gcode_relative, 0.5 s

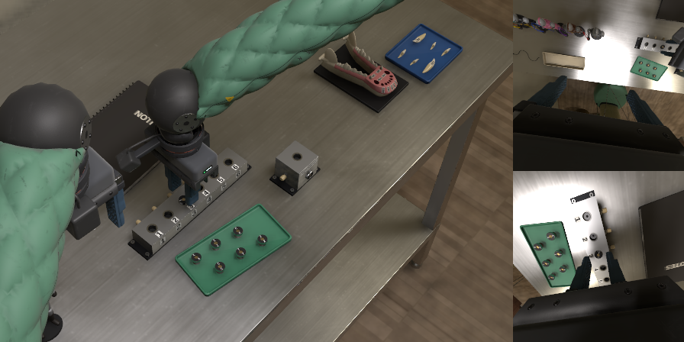R 756 93 61, 0 0 -100, 100 3 0, 28. L 646 345 306, 0 0 -100, 0 -100 0, 110. Camera 152 577 1147, 41 -44 -80, -70 -72 4

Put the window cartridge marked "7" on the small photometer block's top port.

T1 G91 G1 X-5.8 Y-1.4 Z2.3 A0.4 B0.1 C54.7 S28.5
T2 G91 G1 X-0.1 Y0.0 Z0.1
